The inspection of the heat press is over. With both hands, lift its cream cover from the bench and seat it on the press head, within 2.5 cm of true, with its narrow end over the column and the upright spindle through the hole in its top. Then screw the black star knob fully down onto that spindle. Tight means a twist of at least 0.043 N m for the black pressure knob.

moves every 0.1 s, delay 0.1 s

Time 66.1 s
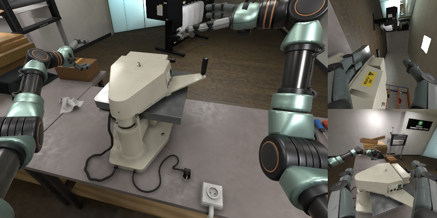C542 R527529380416517552551487585126t500425645i512573647m488574647e567577296 L405579443534521592515403517094t500556646i512445647m488445647e408581314

R503493497 L503491500502498493500
L502495498501499496500
hold
hold
L501498498
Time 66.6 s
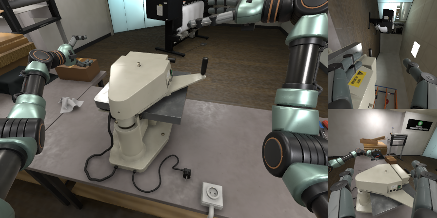C542 R527526379416517552551487585126t500425645i512573647m488574647e568575296 L405577443534516593505401515094t500556646i512445647m488445647e408582314

hold
hold
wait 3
L502499497
hold
L501498497
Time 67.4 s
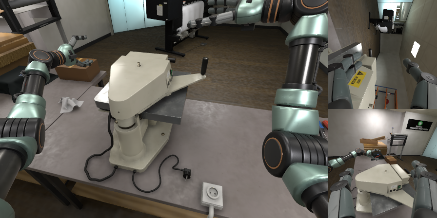C542 R527526379416517552551487585126t500425645i512573647m488574647e568575296 L406577444534516593505401515094t500556646i512445647m488445647e409582314

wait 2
R501500498 L501499497
R501502498e500502500 L501502497e502502502
R501506498e500506501 L502506498e502506502
R501510498e500510501 L502510498e502510502
R501514498e500513500 L502513498e502512502
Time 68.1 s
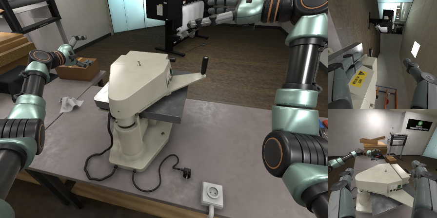C542 R527526379416517552551487585126t500425645i512573647m488574647e568576296 L406577444534516593505401515094t500556646i512445647m488445647e409583314

R501517498e500517500 L501516498e502515502
R501521498e500520500 L501520497e502519502
R501524498e500523500 L501523497e502521501
R501525498e500524499 L501524498e502521501
R501523498e500523500 L501523498e502520502
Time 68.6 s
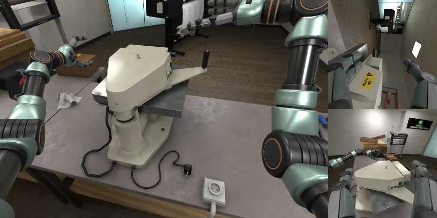C542 R527527379416517552551487585126t500425645i512573647m488574647e568578296 L406578443534516593505401515094t500556646i512445647m488445647e409584313

R501522498e500521500 L501521498e502520502
R501521498e500521500 L501521497e502520502
R501522498e500521500 L501521497e502520501
R501519498e500519500 L501519497e502519502
R501519498e500519500 L501518498e502518502
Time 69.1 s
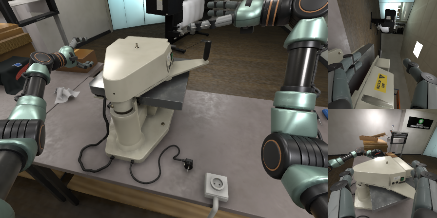C542 R527528379416517552551487585126t500425645i512573647m488574647e568578296 L406579443534516593505401515094t500556646i512445647m488445647e409584313

R501518498e500518501 L501518498e502518502
R501521498e500520500 L502520498e502519502
R501520498e500519500 L502519498e502519502
R501519498e500519500 L501518498e502519502
R501519498e500520501 L501519498e502520502
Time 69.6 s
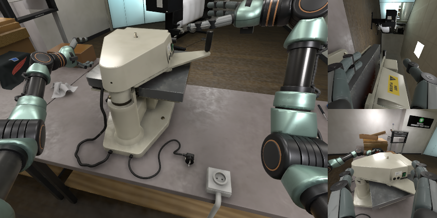C542 R527528379416517552551487585126t500425645i512573647m488574647e568578296 L406579444534516593505401515094t500556646i512445647m488445647e409583314

R501522498e500522500 L501521497e502521501
R501522499e500521500 L501521497e502520501
R501520499e500520500 L501519498e502518502
R501519498e500519500 L501519498e502519502
R501520498e500520500 L501519498e502519502
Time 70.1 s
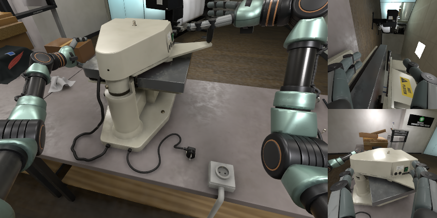C542 R527528380416517552551487585126t500425645i512573647m488574647e568578296 L406578444534516593505401515094t500556646i512445647m488445647e409583314

R501520498e500520500 L501519498e502519502
R501521498e500521500 L501519498e502519502
R501520498e500520500 L501519498e502520501
R501521498e500520500 L501520498e502520501
R501520498e500520500 L501520498e502520501
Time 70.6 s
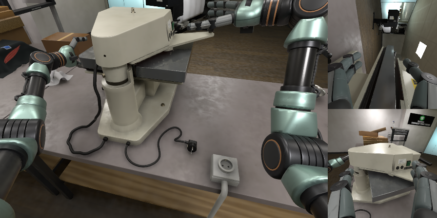C542 R527528379416517552551487585126t500425645i512573647m488574647e568578296 L406578444534516593505401515094t500556646i512445647m488445647e409583314

R501520499e500520500 L501519498e502520501
R501522498e500522500 L501521498e502521501
R501521498e500521500 L501520498e502521501
R501522499e500521500 L501521498e502521501
R501521499e500521500 L501520498e502521501
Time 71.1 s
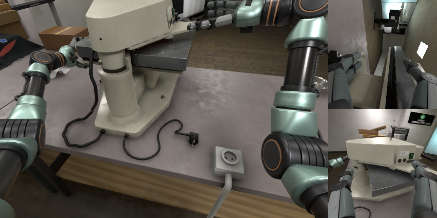C542 R527528379416517552551487585126t500425645i512573647m488574647e568578296 L406578444534516593505401515094t500556646i512445647m488445647e409583314

R501523498e500523500 L501522498e502522501
R501521498e500521500 L501521498e502521501
R501521498e500521500 L501520498e502520501
R501519498e500519501 L501518498e501519501
R501516499e500517501 L501515498e501518502
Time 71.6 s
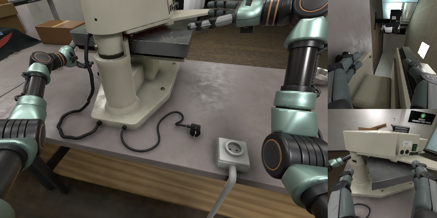C542 R528528379416517552551487585126t500425645i512573647m488574647e568578296 L406578444534516593505401515094t500556646i512445647m488445647e409583314

R501513499e500514502 L501512498e501517502
R500510498 L501509498e501512502
R500505498 L501505498e502506501
hold
R501500498
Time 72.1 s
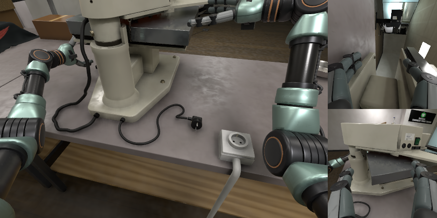C542 R527526379416517552551487585126t500425645i512573647m488574647e568575296 L406576444534516593505401515094t500556646i512445647m488445647e409582314

hold
hold
L512502505
L524505511
L531506514
L529507513
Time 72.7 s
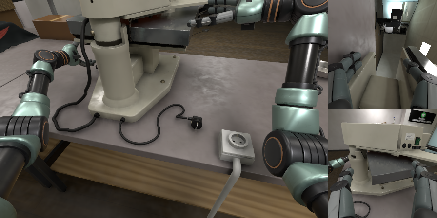C542 R527526380416517552551487585126t500425645i512573647m488574647e568575296 L412578447534516593505401515094t500556646i512445647m488445647e414580317

L520506508
L512505503
L505505499
L502506498
L501507498
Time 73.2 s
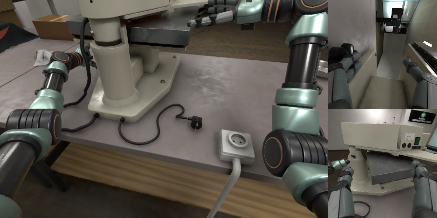C542 R527526379416517552551487585126t500425645i512573647m488574647e568575296 L419581451534516593505401515093t500556646i512445647m488445647e418578319

L500507498
L498507495m500497499
L494506491i500495499m500495499
L489506485m500494499
L485505480i500492498m500492499
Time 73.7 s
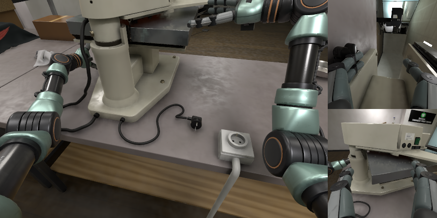C542 R527526380416517552551487585126t500425645i512573647m488574647e567575297 L417582449534516593505401515090t500556646i512449648m488449647e415583317

L484504478i500491498m500492499
L485502478i500491498m500492499
L486501478m500492499
L486499478i500497500m500497500
L486498478i500502501m500502500
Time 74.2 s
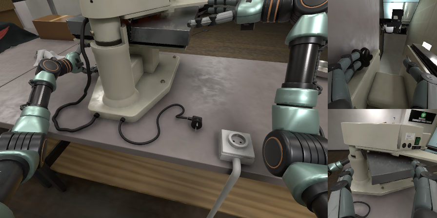C542 R527526380416517552550487585126t500425645i512573647m488574647e568575296 L410584438533516593505401516098t500556646i512441645m488441646e405593307

L486497478i500504501m500504500
L486498479
L487498480
L490499484
L494498489
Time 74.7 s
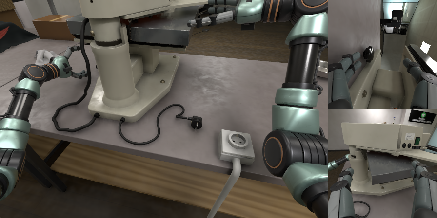C542 R527526380416517552550487585126t500425645i512573647m488574647e568575296 L402584428533516593505401515095t500556646i512444646m488444646e394595297

L497495494
L499490498
L501484499
L501479499500500501500
L500480498500502505500
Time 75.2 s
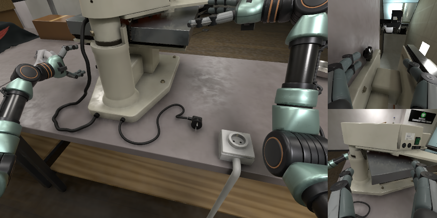C542 R528526380416517552551487585126t500425645i512573647m488574647e568575296 L401579426534516593505401515095t500556646i512444646m488444646e393593297

L498484498499503509500
L496487498498504513500
L496489498498506516500
L496493497498506518500
L497498497499506518500
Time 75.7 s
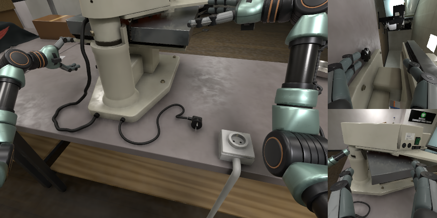C542 R527526380416517552551487585126t500425645i512573647m488574647e568575296 L399573426536526590527405517095t500556646i512444646m488444646e393587301

L497502496499506518500
L498504496499507517500
L499506496498507517500
L500507496499507517500
L500509496499508517500
